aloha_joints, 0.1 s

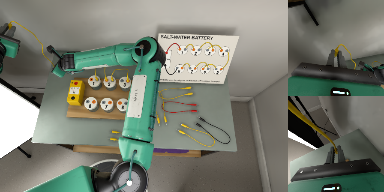R joints 102 35 -122 97 -110 20 35, 713 -91 202, 52 51 -68, 70 -71 0, 11. L joints 105 20 -86 99 -140 66 41, 711 -54 510, 89 -31 -34, -45 -74 -50, 11. Torso joints 641. Base. Camera 66 -291 1062, 34 -16 -93, -41 -91 1
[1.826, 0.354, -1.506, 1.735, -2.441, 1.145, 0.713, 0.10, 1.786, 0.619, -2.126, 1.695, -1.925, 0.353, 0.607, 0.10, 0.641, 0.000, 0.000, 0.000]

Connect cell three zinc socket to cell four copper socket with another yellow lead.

[1.827, 0.352, -1.506, 1.736, -2.441, 1.148, 0.715, 0.00, 1.786, 0.623, -2.125, 1.699, -1.929, 0.353, 0.609, 0.00, 0.641, -0.003, 0.000, -0.031]
